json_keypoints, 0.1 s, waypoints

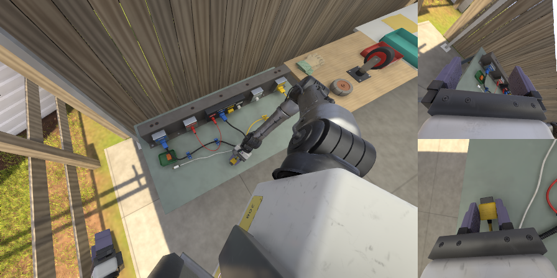R 160 -290 51, 16 67 -72, 97 -24 0, 33. L 412 276 341, 88 -41 -24, -14 -70 70, 94. Base. Head -57 69. Camera 190 -47 897, 20 -30 -93, -84 -54 0
{"right": {"points": [140.9, -370.5, 137.8, 134.9, -283.5, 51.3, 186.1, -296.1, 51.1]}, "left": {"points": [306.2, 324.4, 369.0, 404.3, 235.6, 380.2, 419.8, 315.8, 300.8]}, "base": [0.0, 0.0, 0.000], "head": [-0.999, 1.200]}

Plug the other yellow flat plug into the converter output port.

{"right": {"points": [134.0, -377.8, 153.7, 142.4, -294.6, 67.0, 162.4, -299.2, 67.0]}, "left": {"points": [305.9, 324.1, 369.2, 404.3, 235.4, 380.1, 419.5, 315.9, 300.8]}, "head": [-0.996, 1.200]}
